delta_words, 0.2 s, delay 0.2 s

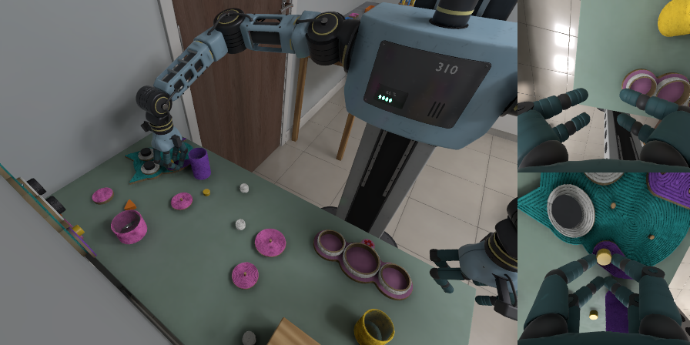R -271 580 607, 0 100 0, 50 0 86, 17, tips 19 -16 131, 19 17 131, -19 6 131, -19 -7 131. L 379 516 193, 0 100 0, -92 0 40, 35, tips 18 26 110, 19 -26 110, -19 -25 110, -19 26 110. Base. Camera 618, 0 72 70, 100 1 0

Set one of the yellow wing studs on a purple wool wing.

R left 1 down 5 away 1 close 16t500503499i500494498m500495498r500504499 L right 0 close 1t500500500i500499500m500500500r500500500 B500500500
